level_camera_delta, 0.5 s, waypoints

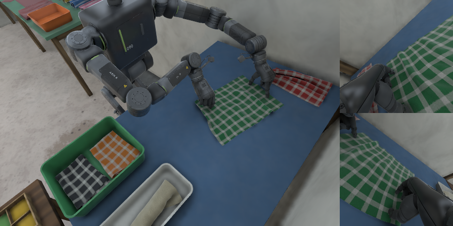R 98 719 607, 0 100 0, 52 0 -86, 27, tips 15 18 124, 15 76 125, 7 44 75, -9 40 66, -21 39 60. L 369 727 678, -5 100 -3, -52 0 86, 66, tips 16 7 123, 15 -105 124, 6 -44 74, -10 -40 66, -22 -39 60. Base. Camera 740, -9 79 61, 99 12 0

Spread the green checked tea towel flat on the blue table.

R501508501500500500500t500500500i500500500m500500500r500500500l500500500 L500502500500500500498t499499500i500502501m500500499r500500500l500500500 B500500500
